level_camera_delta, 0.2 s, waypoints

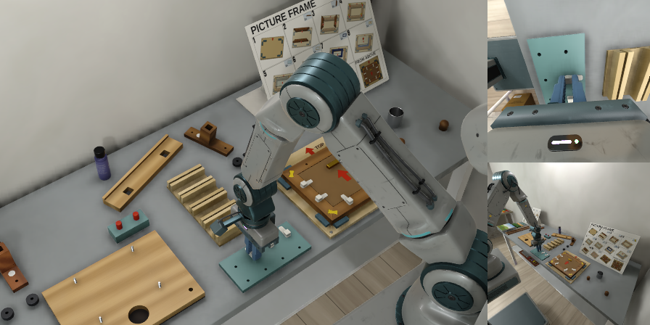R 22 1197 847, 0 100 0, -59 0 80, 11. Base. Camera 1224, 0 73 68, 100 0 0

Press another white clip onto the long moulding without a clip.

R503476506500492500489 B500500500
